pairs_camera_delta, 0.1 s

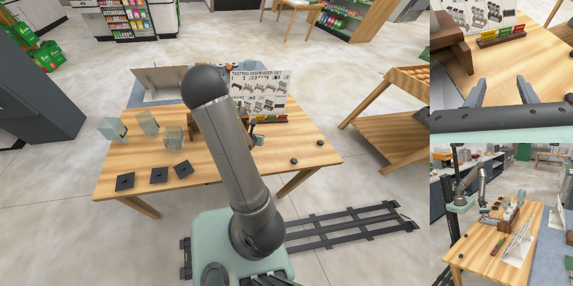R 232 -40 803, 48 -20 85, 87 19 -45, 54. Base. Camera 741, 0 -60 -80

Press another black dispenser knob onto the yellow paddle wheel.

position x=+52 y=+17 z=-3 rotation rx=-7.8 ry=-1.6 rz=+4.6
